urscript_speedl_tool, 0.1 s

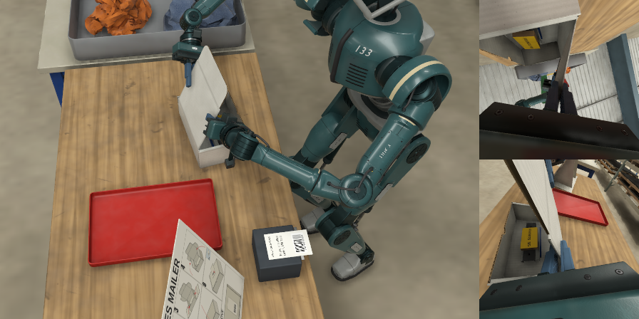R -148 1160 1281, 2 51 -86, -85 -44 -28, 7. L -78 1136 1106, -44 35 82, -85 -45 -27, 6. Base. Camera 2112, 0 77 64, 100 0 0

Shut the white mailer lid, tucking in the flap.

speedl(in_tool([-0.012, -0.050, 0.004, -0.43, 0.03, -0.61]), a=5) # right
rq_move(254) # right
speedl(in_tool([0.012, -0.085, 0.006, -0.17, -0.31, 0.65]), a=5) # left
rq_move(255) # left
set_base([0.000, 0.000, 0.00])
